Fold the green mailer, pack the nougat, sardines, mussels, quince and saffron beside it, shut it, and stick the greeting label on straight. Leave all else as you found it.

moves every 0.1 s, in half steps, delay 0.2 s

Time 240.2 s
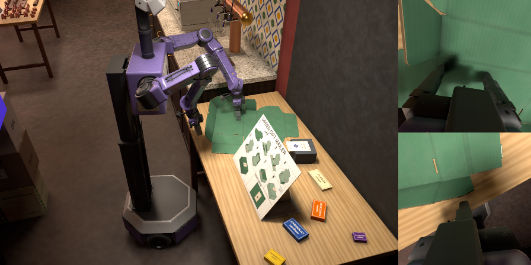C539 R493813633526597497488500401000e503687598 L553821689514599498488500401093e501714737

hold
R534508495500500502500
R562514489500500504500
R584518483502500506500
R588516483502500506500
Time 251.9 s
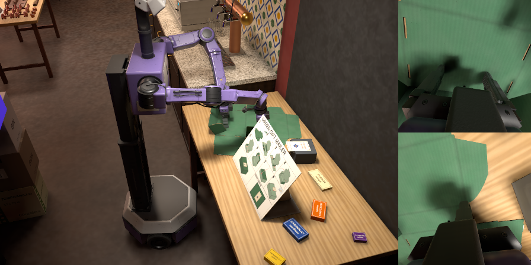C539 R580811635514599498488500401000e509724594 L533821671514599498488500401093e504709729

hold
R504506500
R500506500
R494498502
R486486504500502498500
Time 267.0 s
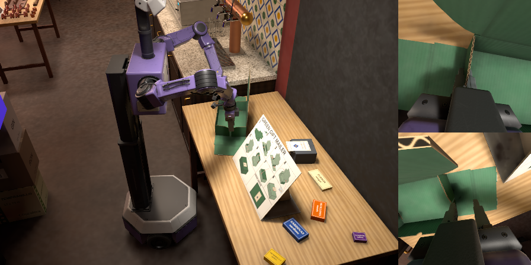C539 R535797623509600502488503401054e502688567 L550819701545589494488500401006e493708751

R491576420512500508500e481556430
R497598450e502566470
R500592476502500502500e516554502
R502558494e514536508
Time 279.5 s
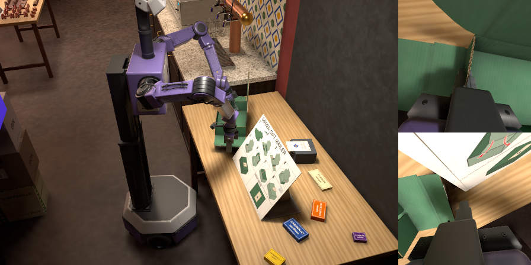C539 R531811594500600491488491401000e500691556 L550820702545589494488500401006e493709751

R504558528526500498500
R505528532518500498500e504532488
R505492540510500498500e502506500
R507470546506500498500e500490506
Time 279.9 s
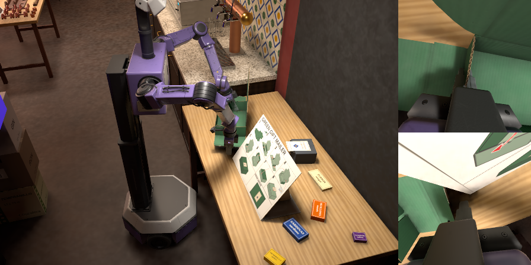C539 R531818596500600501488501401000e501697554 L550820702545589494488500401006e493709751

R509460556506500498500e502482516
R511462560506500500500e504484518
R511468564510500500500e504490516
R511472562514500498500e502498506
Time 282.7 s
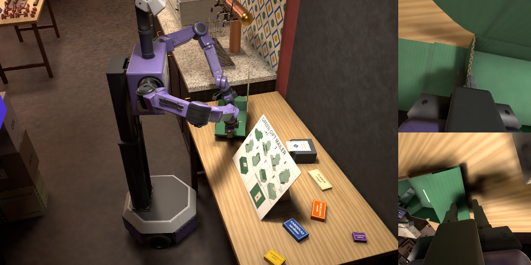C539 R534803623506590542489543410046e494710538 L550820702545589494488500401006e493709751

R509506550510500500494
R511496562494500502500
R511490566480500504496
R511490564466500503500
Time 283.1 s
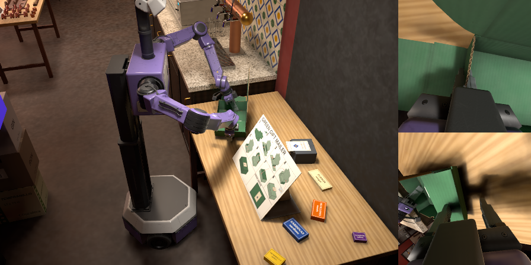C539 R535806627507584554490554417065e493717537 L550820702545589494488500401006e493709751

R509494560460500505500e558448617
R509500550456500505500e548456619
R507502536454500505495e536466613
R510508518454500499500e526470608
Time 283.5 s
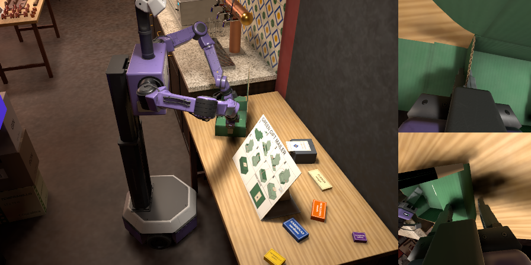C539 R536804638505592540489540409061e503709553 L550820702545589494488500401006e493709751

R512512504456502493490e516472598
R516522496462502481500e509472588
R522530492468502469496e503474582
R524536490477502460500e499476574
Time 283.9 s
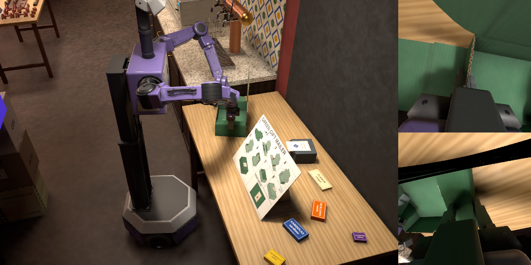C539 R537805643505599514488514402046e508703571 L550820702545589494488500401006e493709751

R528538492485502456500
R528538494489502454500
R526534494493500456496
R518526490494500470500
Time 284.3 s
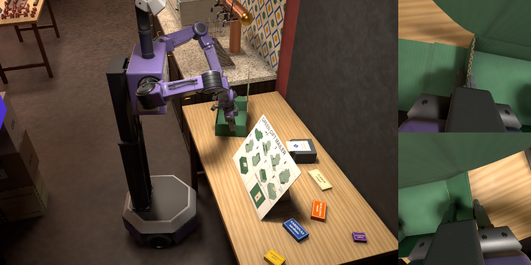C539 R541810641526597498488501401042e508699585 L550820702545589494488500401006e493709751

R510518486498500486490
R504512480500500496485
R502512482
R502510486498502500490
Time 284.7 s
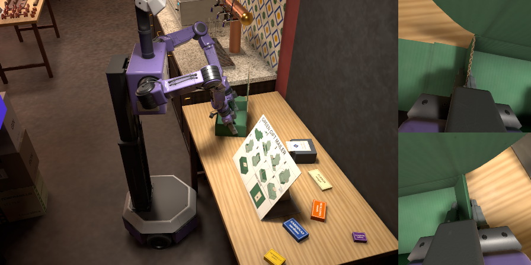C539 R544814640545589495488500401031e507698593 L550820702545589494488500401006e493709751

R504508488498502502487
hold
hold
hold
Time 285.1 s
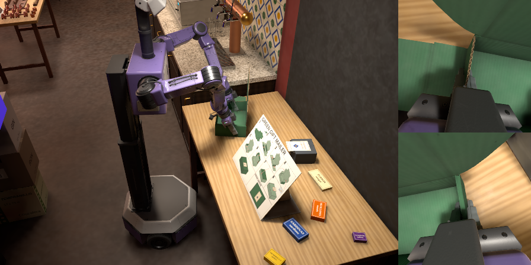C539 R544815638546589495488501401015e508699592 L550820702545589494488500401006e493709751

R504504496498500500494
hold
hold
hold
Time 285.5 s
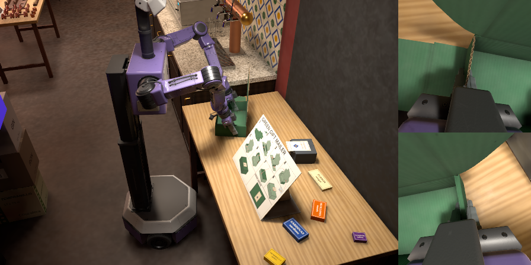C539 R544815638545589495488501401014e508699592 L550820702545589494488500401006e493709751

hold
hold
hold
hold
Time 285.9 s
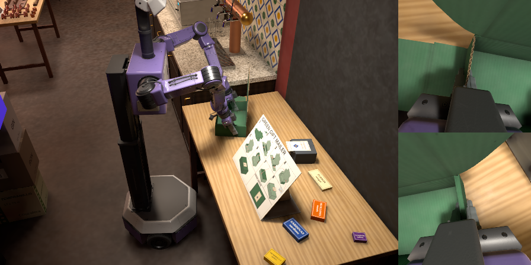C539 R544815638546589495488500401013e508699592 L550820702545589494488500401006e493709751

hold
hold
hold
hold
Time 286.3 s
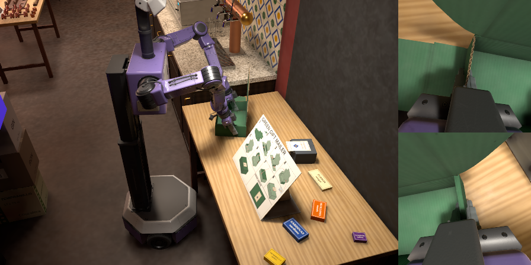C539 R544815638546589495488500401013e508699592 L550820702545589494488500401006e493709751

hold
hold
hold
R504504498500502502509 L498510502
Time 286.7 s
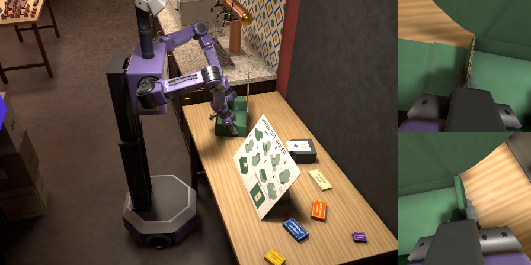C539 R544815638546589495488500401013e508699592 L550820702545589494488500401006e493709751

L496506502
R504510500 L494502502
R502516502 L496498502
R502524502e506526500
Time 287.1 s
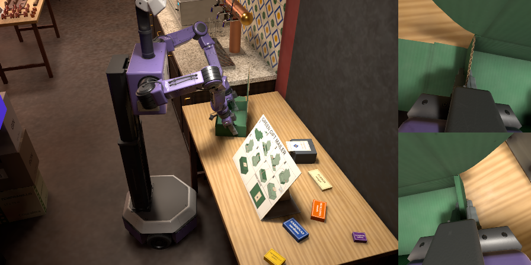C539 R544815638545589495488500401014e508699592 L550820702545589494488500401006e493709751

R502530502e506528502 L500498500500502500520
R502532500
R500530500
R500532500
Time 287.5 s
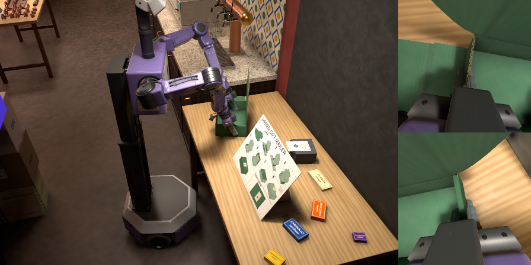C539 R544817638545589495488500401014e508701592 L549819702545589495488500401015e493708751

R502534500
R502534500
hold
hold
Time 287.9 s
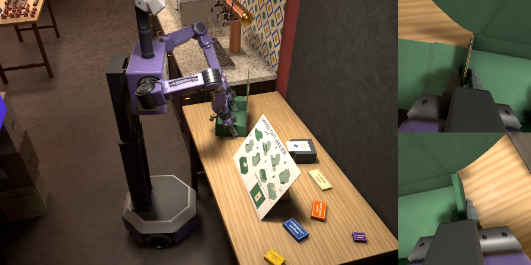C539 R544818638543590495487500401014e508702592 L549819702545589494488500401026e492708752

hold
hold
hold
hold
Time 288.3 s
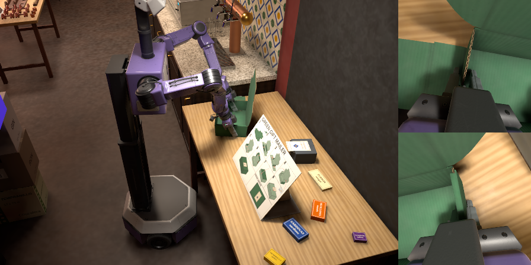C539 R544818638543590495487500401014e508702592 L549819702545589494488500401026e492708752

hold
hold
hold
hold
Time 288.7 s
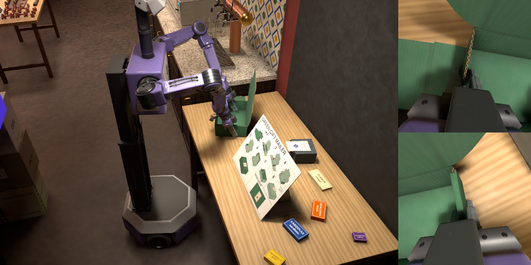C539 R544818638543590495487500401014e508702592 L549819702545589495488500401026e492708752

hold
hold
R506510498498498494500
R508496498498496494500
R510492498
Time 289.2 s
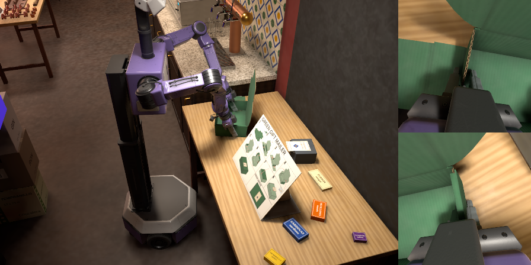C539 R544819638543590495487500401014e508702592 L549819702545589494488500401026e492708752

R508494498498496494510
R502496496498500496508
hold
R500502500500500498500
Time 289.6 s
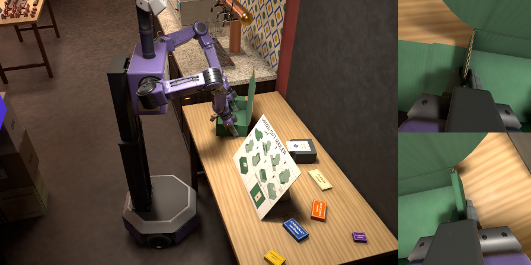C539 R545818638544590495489500401019e508701592 L550819702545589494488500401026e492708752

R500500500
R500494500 L500502500
R500486500
R500486500
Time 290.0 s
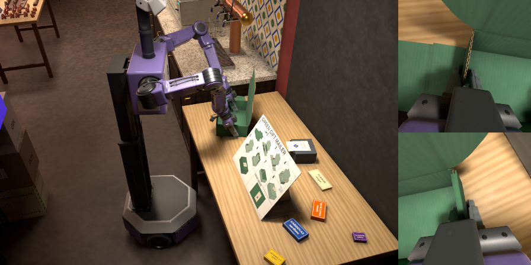C539 R545817637545589495489500401022e508701592 L549819702545589494488500401026e492708752

hold
hold
hold
R500500500500500500478
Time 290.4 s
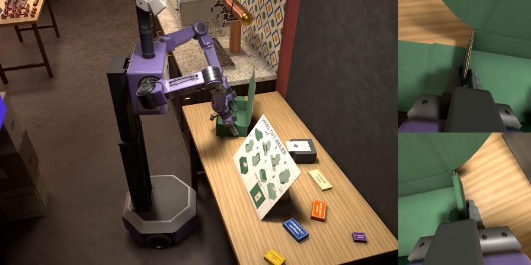C539 R545815637545589495489500401022e508699592 L549819702545589494488500401026e492708752

hold
hold
hold
hold
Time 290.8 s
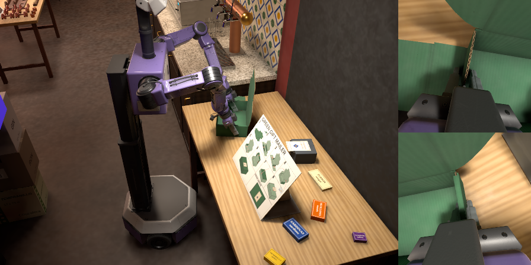C539 R545815637545589495489500401013e508699591 L549819702545589494488500401026e492708752

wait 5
R498500498
hold
R498500498
hold
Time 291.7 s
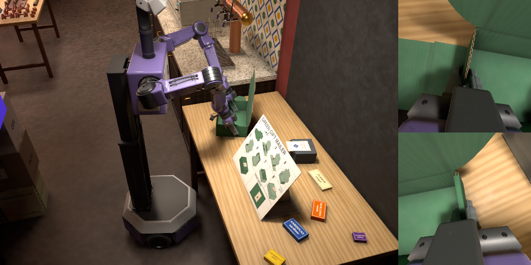C539 R545815637545589495489500401013e508699591 L549819702545589494488500401026e492708752

hold
R498500500500500500509
hold
R500504500
R500510500
R500518500
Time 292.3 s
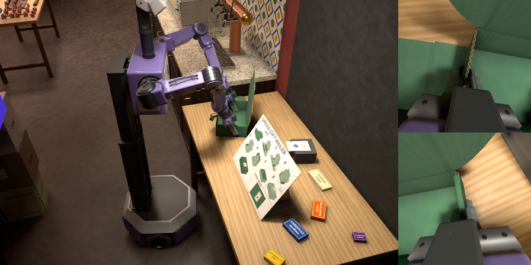C539 R544815637545589495489500401013e508699591 L549819702545589494488500401026e492708752

R500526500
R500528500
R502528500
R502526498
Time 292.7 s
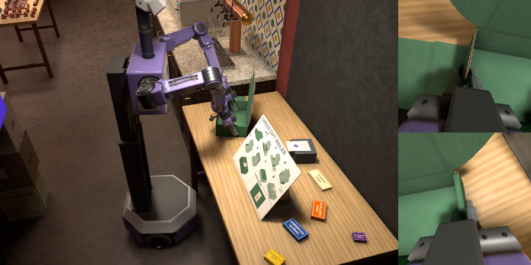C539 R544816637546589495489500401014e508700592 L549819702545589494488500401026e492708752

R502530498
R502530498
R502532498
hold
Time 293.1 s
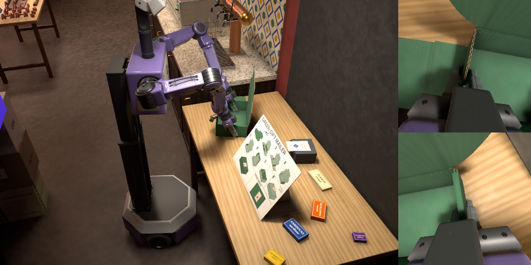C539 R544818637544590495489500401014e508701592 L549819702545589494488500401026e492708752

R504530498
hold
hold
hold
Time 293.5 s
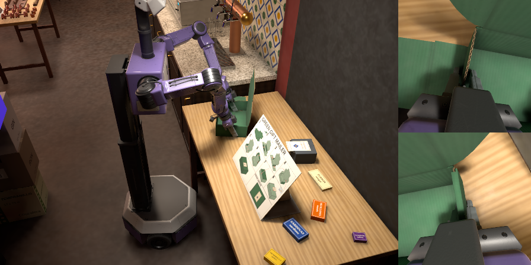C539 R544819637543590496489500401014e508701592 L549819702545589494488500401026e492708752

hold
R504528498498500494500 L504488500500498500508
L502472502500498500511
L498440502
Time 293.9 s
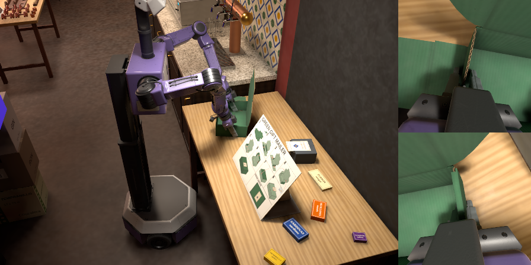C539 R544819637543590496489500401014e508701592 L549819702545589494488500401026e492708752

L494414502
L492396502
L492398500e456434523
L496430500e468458515
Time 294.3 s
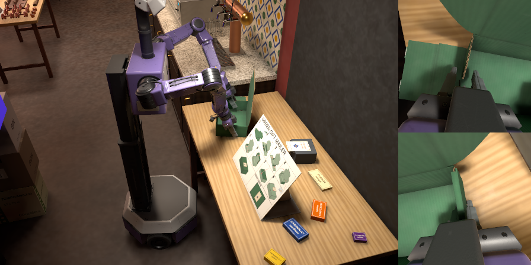C539 R544819637542590495489500401014e508701592 L548810702546589495489500401037e489702754

L502466500500500502503
hold
L506502500
hold
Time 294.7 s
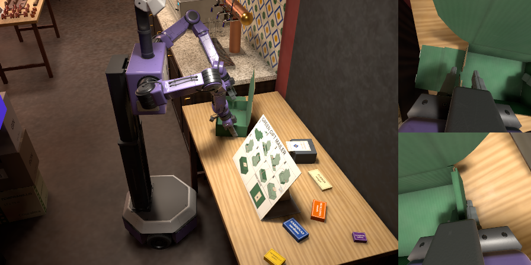C539 R544819637542590495489500401014e508702592 L546796702546589495488500401040e483694757

hold
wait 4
L508504500
hold
hold
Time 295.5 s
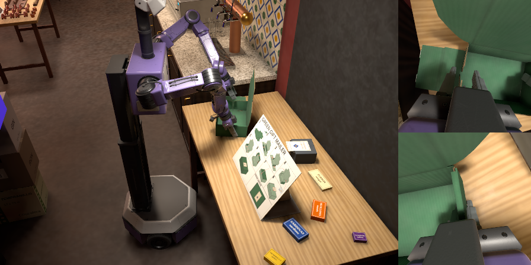C539 R544819637542591495489500401014e508701592 L546795702545589495489500401040e483693757

hold
R506516498e502514504
R506504498e502508498
R506496498e500498500
R504488498e498492504
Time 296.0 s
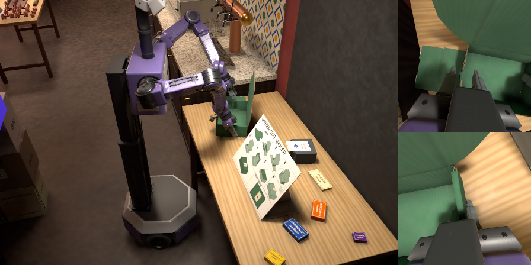C539 R544819637542591496489500401014e508701592 L547796702545589495489500401040e483693757

R494486496490504494500e496490520
R484488496484508496510
R484492496478512498500
R490496494478512500500
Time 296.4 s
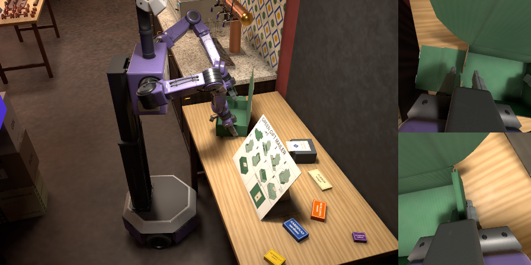C539 R544817637545589494489499401014e508700592 L547796702545589495489500401040e483694757

R496502496484508502500
R500506496 L500502500
R500512498
R500516498
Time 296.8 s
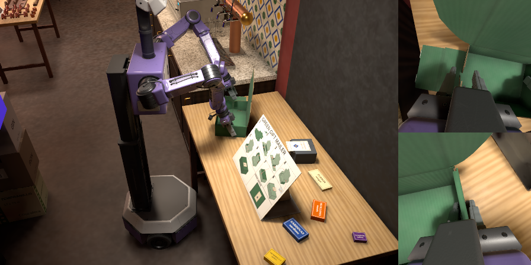C539 R542816636545587481482487402024e507700598 L547796702545589495489500401040e483693757

R500518500
R500520500
R500522498
R500524498
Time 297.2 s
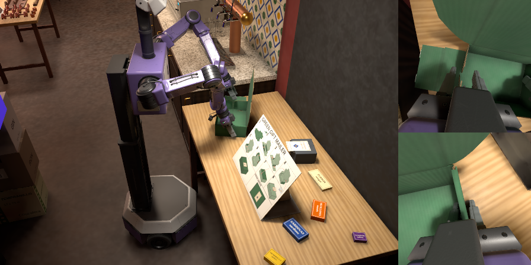C539 R542818636544587480482487403024e507701599 L547796702545589495489500401040e483693757

R502524498
R502524498498500496500
hold
hold
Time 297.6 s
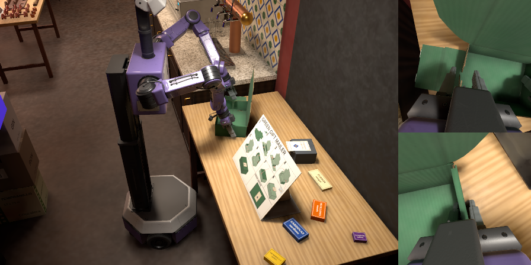C539 R541818636543588480482487402024e507702599 L547796702545589495489500401040e483693757

hold
hold
R504520496
R504512496
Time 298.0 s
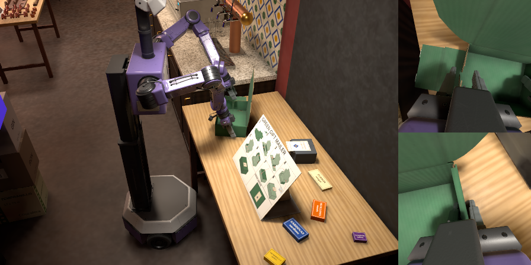C539 R541818636542589481483487402024e507702599 L547796702545589495489500401040e483693757

R504502496
R504492496
R504484498498500494503
R508486502506496494500
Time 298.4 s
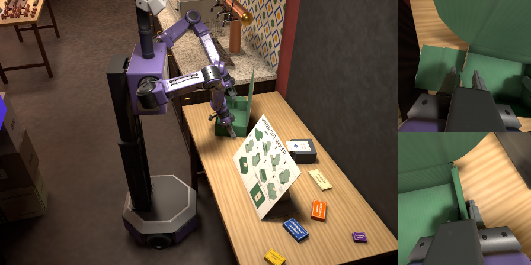C539 R541818636542588480482486402024e507702599 L547796702545589495489500401040e483694757

R510490504514492496500e504492470
R512496506520490498500
R512500506522490500500
R510500504516492500500
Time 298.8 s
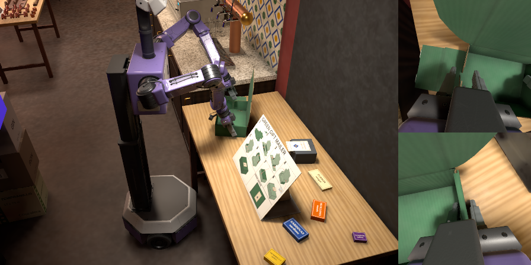C539 R543816637545588485485491402027e507700597 L547796703545589495489500401040e483693757

R504500502508496500503
hold
R500500500
hold
